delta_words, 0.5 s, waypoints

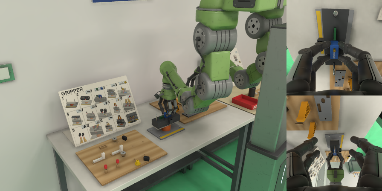R 300 571 1397, -37 89 -27, 60 0 -80, 76, tips 18 -46 146, 18 46 146, -18 46 146, -18 -46 146. L 126 651 1267, 0 100 1, -59 0 81, 14, tips 18 15 145, 18 -15 146, -18 -15 146, -18 15 146. Base. Camera 762, -1 40 92, 100 2 0

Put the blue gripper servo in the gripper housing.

R right 0 open 1t500500500i500501500m500501500r500501500 L down 11 tipaway 0 close 14t500487494i500520490m500520491r500479491 B500500500
